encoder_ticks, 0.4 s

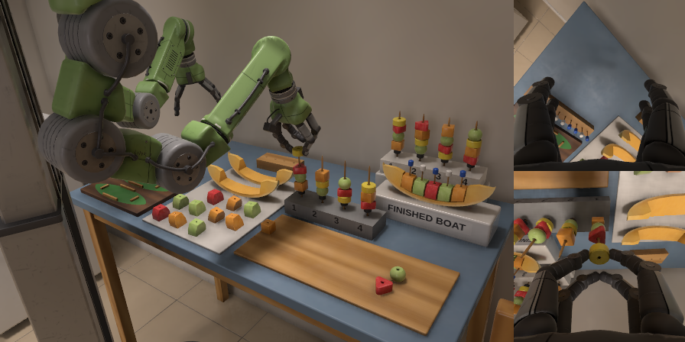R joints -21 -28 76 76 139 126 39, 485 -24 178, 34 19 -92, -49 87 0, 24, tips 19 -20 146, 18 20 146, -18 7 142, -18 -7 142. L joints 45 -22 68 82 110 160 -133, 362 479 175, 15 14 -98, 94 -31 10, 126, tips 18 74 147, 18 -74 147, -18 -74 147, -18 74 147. Torso joints 718. Base. Camera 37 -910 583, 31 85 -43, 92 -38 -8
1805,1726,2916,2913,3624,3485,2487,24,19,-20,146,18,20,146,-18,7,142,-18,-7,142,2562,1803,2824,2983,3300,3865,534,126,18,74,147,18,-74,147,-18,-74,147,-18,74,147,718,0,0,2048

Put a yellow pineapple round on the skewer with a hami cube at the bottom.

1806,1730,2854,2927,3664,3420,2522,10,19,-9,143,18,3,141,-18,4,141,-18,-4,141,2561,1804,2824,2982,3300,3865,535,126,18,74,147,18,-74,147,-18,-74,147,-18,74,147,717,0,0,2048
